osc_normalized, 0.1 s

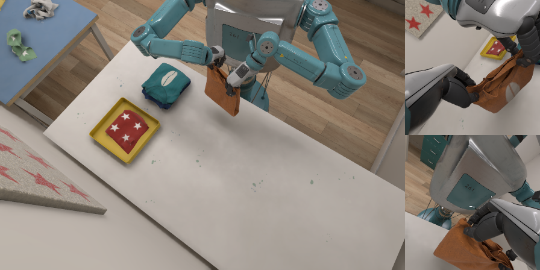R 330 -65 304, 0 0 -100, -88 48 0, 3, tips 19 39 124, 21 58 126, 4 57 125. L 400 46 303, 0 -1 -100, -83 55 -1, 2, tips 15 -42 122, 22 -59 125, 4 -58 125. Base. Camera 911 150 1196, -31 -16 -94, -36 93 -5

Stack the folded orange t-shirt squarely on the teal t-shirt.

[0.000, 0.000, 0.000, 0.000, 0.000, 0.000, 1.00, 0.000, 0.000, 0.000, 0.000, 0.000, 0.000, 0.000, 0.000, 0.000, 0.000, 0.000, 0.000, 0.000, 0.000, 0.000, 1.00, 0.000, 0.000, 0.000, 0.000, 0.000, 0.000, 0.000, 0.000, 0.000, -0.071, -0.181, 0.044]
